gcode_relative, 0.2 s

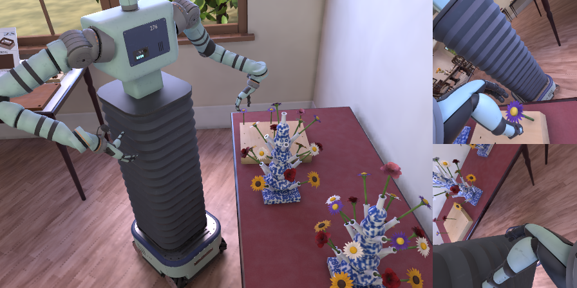R 122 -202 1001, -33 92 -22, 54 -1 -84, 81, tips 13 -10 103, 18 89 104, 3 90 105. L 118 464 853, -1 0 -100, 13 99 0, 54, tips 12 -6 105, 20 -72 105, 5 -71 106. Base. Camera 1135 -684 1781, -59 54 -60, 71 70 -6

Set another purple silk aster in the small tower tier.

T2 G91 G1 X0.1 Y0.1 Z-10.0 A0.0 B0.0 C0.0 S50.1
T2 M100 (index) 0.0 1.4 0.0
T2 M100 (middle) 0.0 1.4 0.0
